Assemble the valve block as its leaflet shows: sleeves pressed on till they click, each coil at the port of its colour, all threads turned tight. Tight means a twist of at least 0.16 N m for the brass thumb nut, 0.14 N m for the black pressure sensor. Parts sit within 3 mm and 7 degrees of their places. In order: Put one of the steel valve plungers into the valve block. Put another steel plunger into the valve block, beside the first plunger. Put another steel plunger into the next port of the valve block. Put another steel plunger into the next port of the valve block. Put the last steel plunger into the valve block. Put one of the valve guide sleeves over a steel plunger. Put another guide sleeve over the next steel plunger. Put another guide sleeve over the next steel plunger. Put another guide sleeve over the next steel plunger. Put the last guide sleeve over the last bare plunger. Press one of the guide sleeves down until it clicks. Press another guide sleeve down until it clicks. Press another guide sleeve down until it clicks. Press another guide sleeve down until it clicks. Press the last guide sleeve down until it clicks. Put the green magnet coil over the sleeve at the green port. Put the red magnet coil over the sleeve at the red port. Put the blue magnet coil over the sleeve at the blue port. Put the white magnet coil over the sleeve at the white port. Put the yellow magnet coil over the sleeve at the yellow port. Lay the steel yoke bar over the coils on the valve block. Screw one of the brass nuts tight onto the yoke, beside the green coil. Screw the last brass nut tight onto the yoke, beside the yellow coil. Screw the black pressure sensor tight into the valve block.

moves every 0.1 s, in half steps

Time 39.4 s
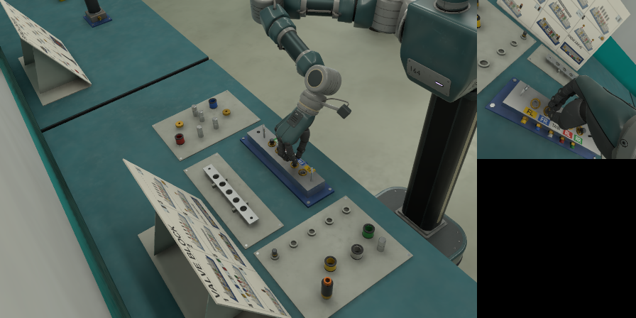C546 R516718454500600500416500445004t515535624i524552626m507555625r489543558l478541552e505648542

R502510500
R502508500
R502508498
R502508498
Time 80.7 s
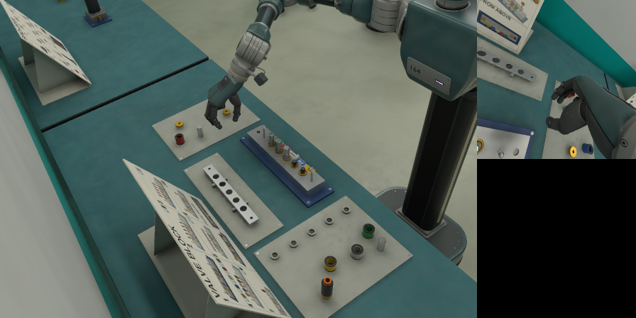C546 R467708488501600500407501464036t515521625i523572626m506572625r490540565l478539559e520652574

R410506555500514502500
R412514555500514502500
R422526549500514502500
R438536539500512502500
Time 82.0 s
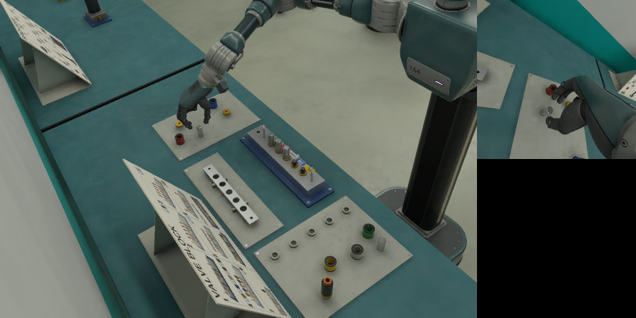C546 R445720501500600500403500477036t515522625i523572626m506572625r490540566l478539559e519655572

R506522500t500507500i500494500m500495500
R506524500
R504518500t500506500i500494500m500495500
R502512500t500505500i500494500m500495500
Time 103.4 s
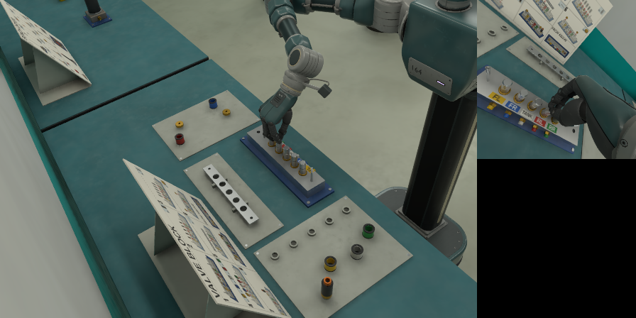C546 R506712469499600499416499445000t514542623i524550625m506550625r490542559l479540553e514656564

R500532502r499501499l500501499
R500522502
R500508502
R500498502
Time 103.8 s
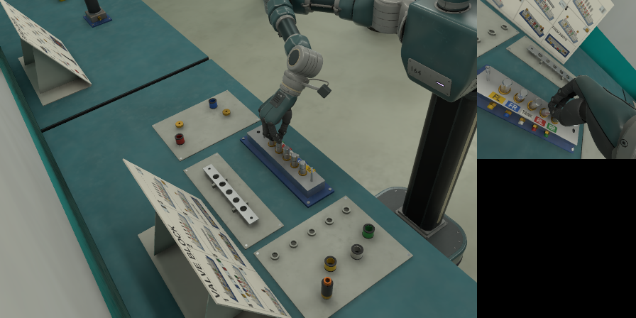C546 R505712469500600500416500445000t515542624i524550625m506549625r490542558l478541553e514656564

R502488498
R512480486
R522480472
R526494464
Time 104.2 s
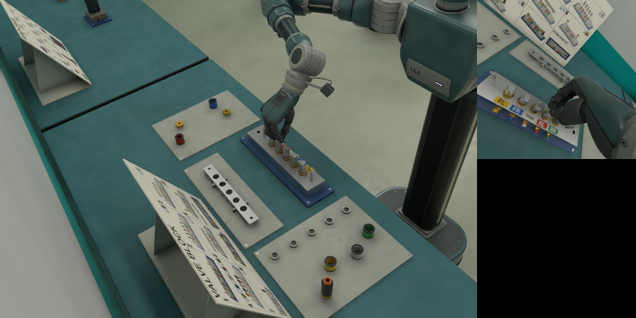C546 R508709465500600500416500445000t515542624i524550625m506549625r490542558l478541553e512655561

R524506464
R516514478
R508516492
R504518500t500503499i499498500m500499499
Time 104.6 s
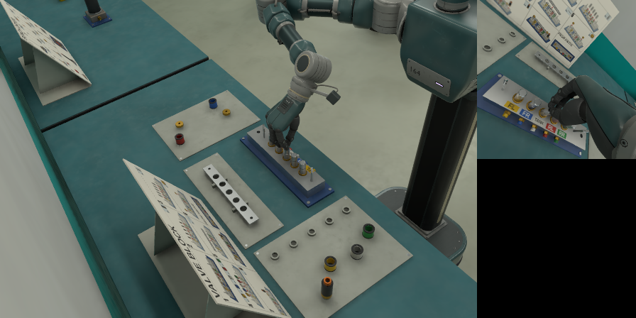C546 R510712461500600500416500445000t515542624i524550625m506549625r490542558l478541553e509656555

R504520500r500500501l501499501
R502528500t501506498i499497499m500497499
R500534500
R500534502r500500499l500500499
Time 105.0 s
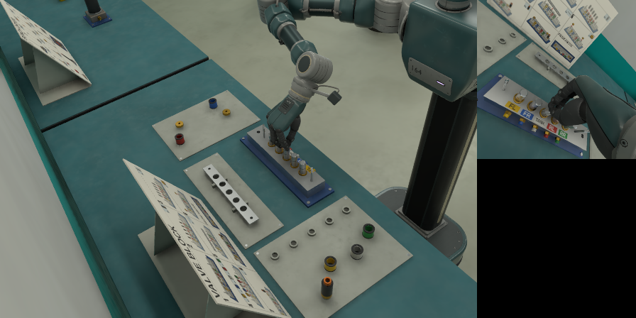C546 R510712461499600499416499445000t515542623i523550625m506549625r490542559l479540554e509657555

R500532502i499497499l500501499
R500522502
R500508502
R500498502
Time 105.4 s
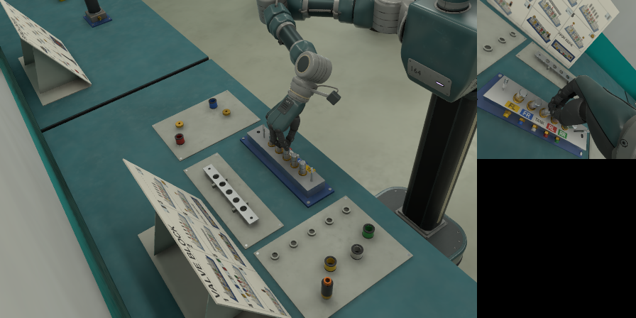C546 R510712461500600500416500445000t515542624i523550625m506549625r490542558l478541553e509657555

R504488498
R514480486
R524482472
R526494464
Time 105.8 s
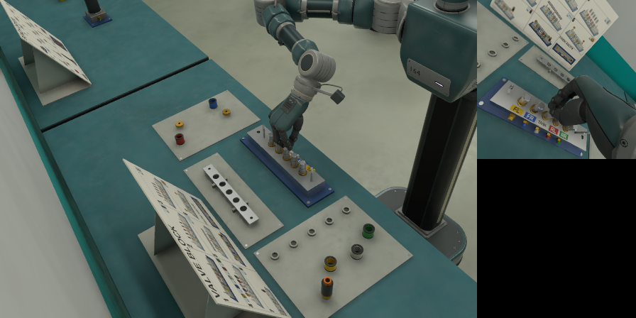C546 R513710458500600500416500445000t515542624i523550625m506549625r490542558l478541553e508656551

R524506464e484498460
R516512478
R506514492
R502518500t500503499i500498499m500499499
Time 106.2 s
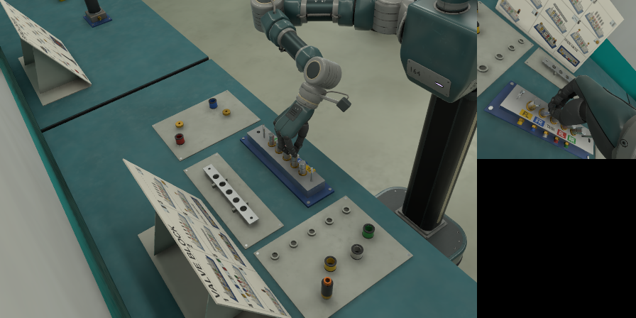C546 R515712454500600500416500445000t515542624i523550625m506549625r490542558l478541553e506656545

R502522500r500500501l500499501
R504528500t500505499
R502534500t501506498i499497499m500498499
R500534502l501500499
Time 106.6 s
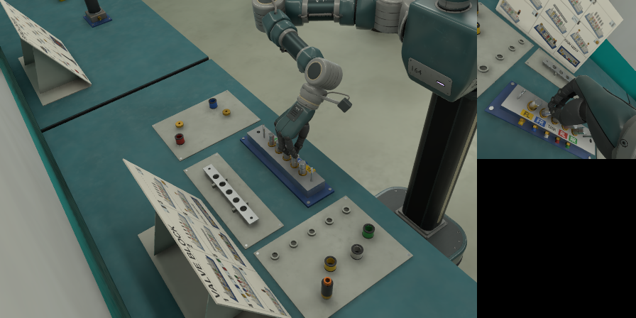C546 R515712454499600499416499445000t514542623i524550625m506550625r490542559l478540553e506657545

R500532502r500500499l501501499
R500522502
R500508502
R500496502
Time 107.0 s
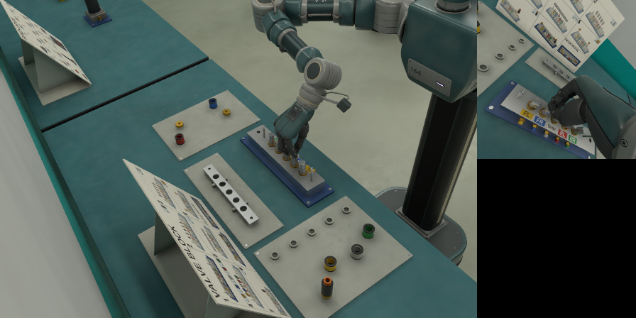C546 R515712454500600500416500445000t515542623i524550625m506550625r490542558l479541552e506657545

R504486498
R514480486
R524482472
R526496462
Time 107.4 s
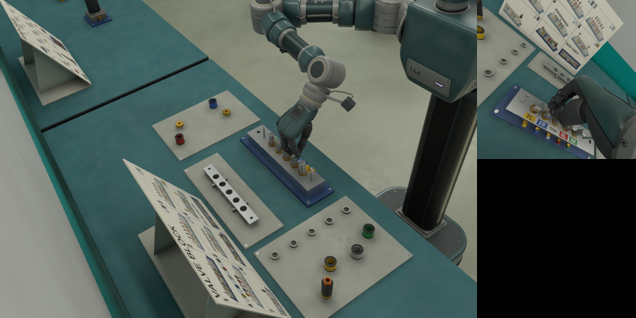C546 R518709450500600500416500445000t515542623i524550625m506550625r490542558l479541552e505656541

R524508464500500500500
R516514478
R508512494
R502508500t500503499i499498499m500499499
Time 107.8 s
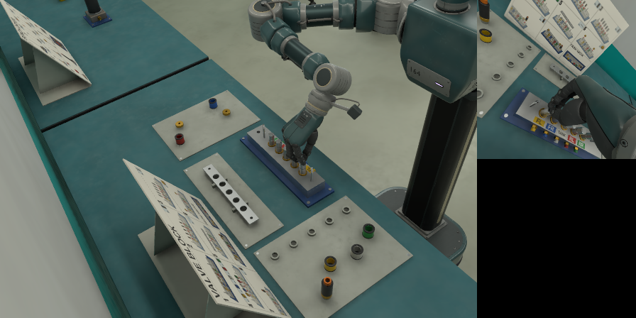C546 R520712446500600500416500445000t515542623i524550625m506550625r490542558l479541552e504657534

Rr500500501l500499501
Rr500500502l500499502
hold
hold
Rt500505499m500497499r500499501
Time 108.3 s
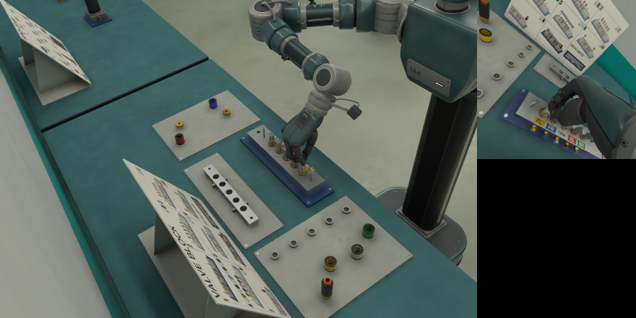C546 R520712446500600500416500445000t515542624i523550625m507550625r490542560l478540554e504657534

R504506500t500503500m500498500
R504516500t501505499m499498499
R502524500t501506498i499497499m499497499r500501499l501500499
R502532500r500501498
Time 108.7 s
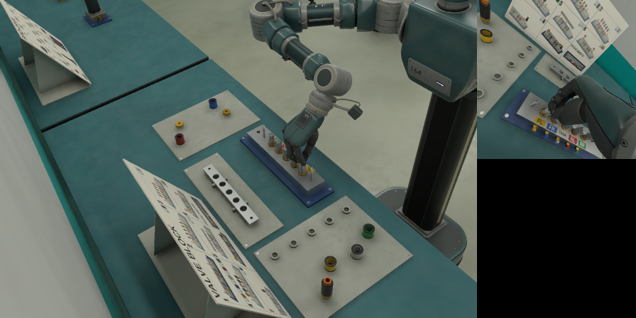C546 R520712446499600500416499445000t515542624i523550625m506550625r490542560l479540554e504658534

R500536500r500501498l500501498
Rr500500498
R500528502
R500514502r500500499
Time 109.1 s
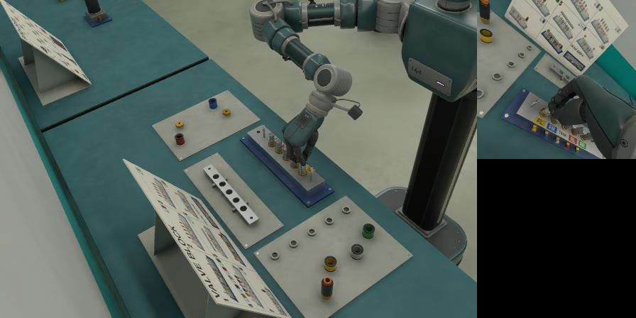C546 R520712446500600500416499445000t515542624i523550625m506550625r490542558l478541552e504658534

R500502500
R502492500
R502482500
R504476502
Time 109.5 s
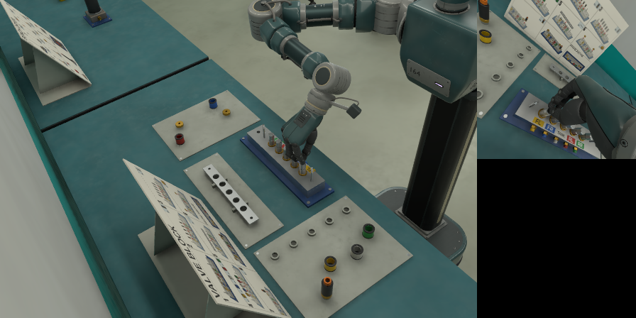C546 R520710446500600500416500445000t515542624i523550625m506549625r490542558l478541552e504657534

R504480500
R504490500
hold
hold
R512502486500498500500t501503499i500499500m500500499
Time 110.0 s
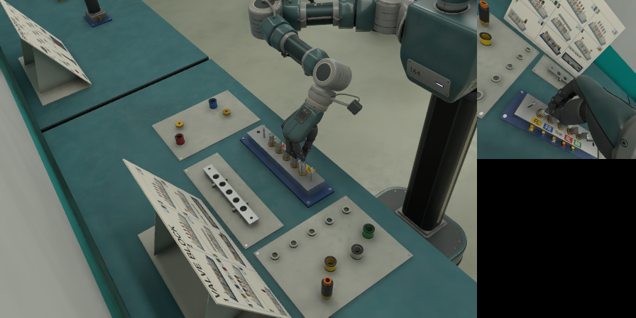C546 R520708446500600500416500445000t515542624i523550625m506549625r490542558l478541552e504656534

R524506470500494500500t500491501i501511502m501512501r500499502l501498502
R540510448500490500500t500478501i501518501m500519501r500498507l500499503
R553514434500486500500t500474500i501527500m500521500r500498505l500499506
R563518423500484500500t500482500i499518499m500518500r500500502l500499505
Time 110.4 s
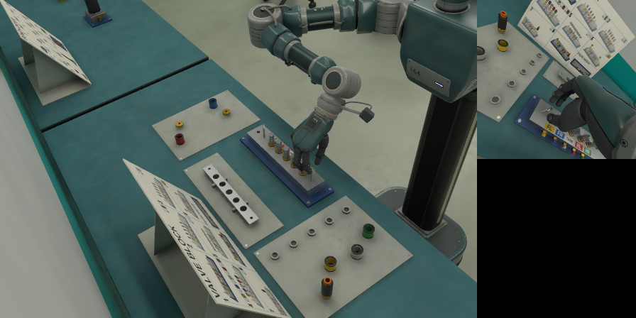C546 R527710437500600500420500440029t515524625i525568627m506567626r490540563l478540556e503657522

R567520417500482500500i499510499r500500502l501499504
R569520415500482500500
R569520417498482500500r500500502
R569520417498482500500r500500502
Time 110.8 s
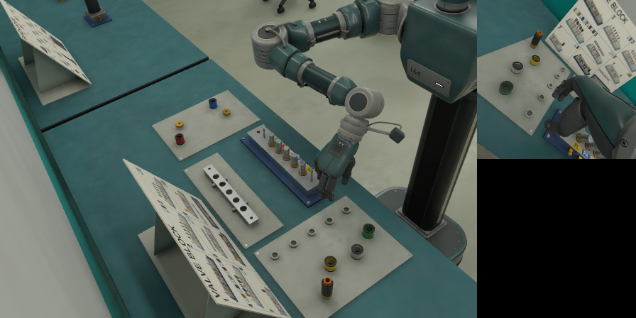C546 R541715419500600501429501430048t515515625i524578626m506578626r490540565l479539560e506660501

R567520417498482500500
R561522425500482500500
R553524436500486500500
R536524456498490500500
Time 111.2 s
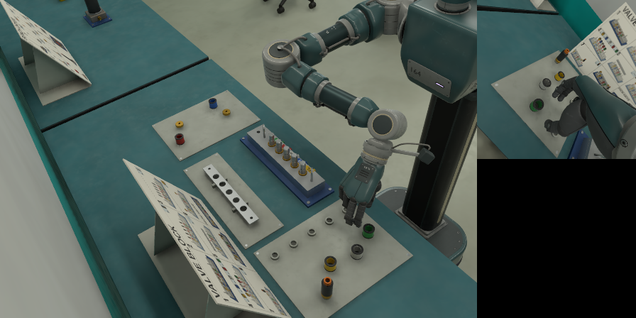C546 R553719404500600501437501422048t515515625i524578626m506578626r490540566l479539560e512663485

R522524474498494500500
R510518488498496500500
R504512496
hold
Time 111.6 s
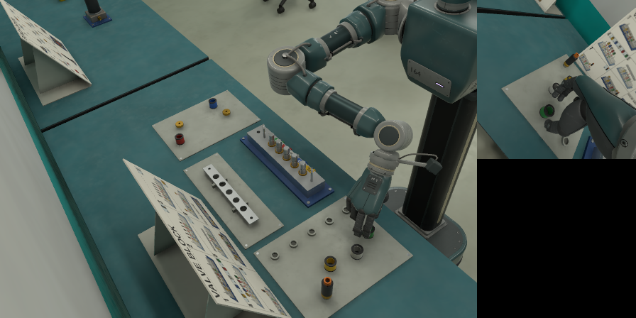C546 R555723400500600500440500420048t515515625i524578626m506578626r490540566l479539560e514666481

hold
hold
R502510500t500506500i500494500m500494500
R502522502
